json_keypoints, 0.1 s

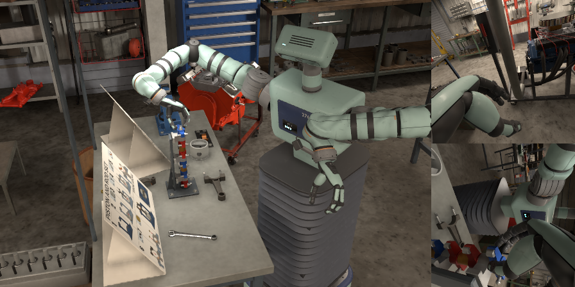R 389 -331 272, 21 53 -82, -90 44 5, 23, tips 12 20 104, 20 55 106, 5 56 105. L 450 342 336, 48 -1 -88, -1 -100 1, 38, tips 13 -14 105, 20 -65 105, 5 -64 106. Base. Camera 1229 813 1074, -56 -63 -53, -74 67 -2
{"right": {"points": [363.6, -393.9, 371.0, 408.7, -340.4, 271.1, 369.8, -321.2, 273.3], "thumb": [12.3, 19.7, 104.2], "index": [20.1, 55.4, 105.7], "middle": [5.3, 56.3, 104.6]}, "left": {"points": [393.3, 343.4, 442.0, 450.0, 312.9, 336.6, 450.7, 370.9, 336.2], "thumb": [13.0, -13.8, 104.8], "index": [20.1, -64.6, 105.4], "middle": [5.1, -64.3, 105.8]}, "base": [0.0, 0.0, 0.000]}

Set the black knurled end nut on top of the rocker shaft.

{"right": {"points": [363.7, -393.8, 371.0, 409.4, -340.6, 271.1, 369.3, -320.8, 273.3], "thumb": [12.3, 20.3, 104.2], "index": [20.1, 57.8, 105.7], "middle": [5.3, 57.6, 104.6]}, "left": {"points": [393.4, 343.5, 442.0, 450.0, 313.0, 336.6, 450.8, 371.0, 336.1], "index": [20.1, -63.8, 105.3]}}
